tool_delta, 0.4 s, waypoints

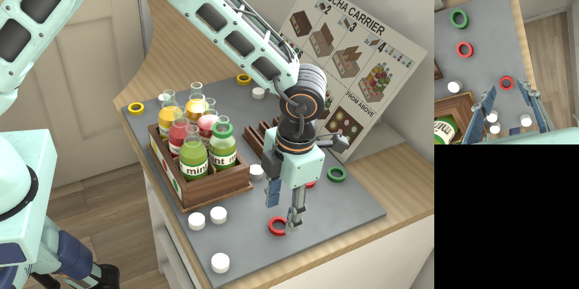R 127 671 537, -1 100 0, 43 1 -91, 58. Base. Camera 738, 0 68 73, 100 0 0

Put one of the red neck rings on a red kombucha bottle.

R500500524500501500500 B500500500
